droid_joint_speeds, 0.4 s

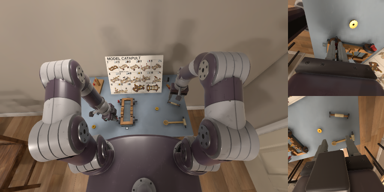R joints 2 5 47 93 0 36 4, 402 -201 172, -1 0 -100, -11 -99 0, 60. L joints 12 6 60 106 50 15 -149, 304 194 79, 0 -20 -98, 100 5 -1, 11. Torso joints 748. Base. Head 0 57. Camera 11 0 810, 54 0 -84, 0 -100 0

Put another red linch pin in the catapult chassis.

[0.00, 0.00, 0.00, 0.00, 0.00, 0.00, 0.00, 0.36, 0.00, -0.01, 0.03, -0.02, 0.02, 0.00, -0.02, 1.00, 0.000, 0.000, 0.000, 0.000, 0.00, 0.00]
